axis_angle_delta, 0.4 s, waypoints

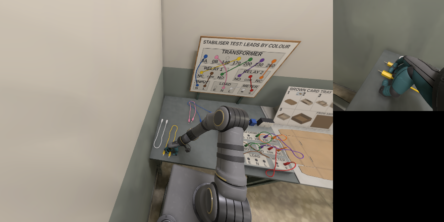R 267 218 2, -49 2 -87, 3 100 0, 13, tips 14 21 90, 14 57 91, 5 37 62. Base. Camera 14 179 765, 62 17 -77, 26 -97 0

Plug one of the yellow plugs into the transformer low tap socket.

position: 0.0 -0.1 -0.6; rotation: -0.52 -0.82 -0.24 0.1; gripper: 1.3; thumb: 0.0 0.0 0.0; index: 0.0 0.0 0.0; middle: 0.0 0.0 0.0
base: 0.0 0.0 0.0
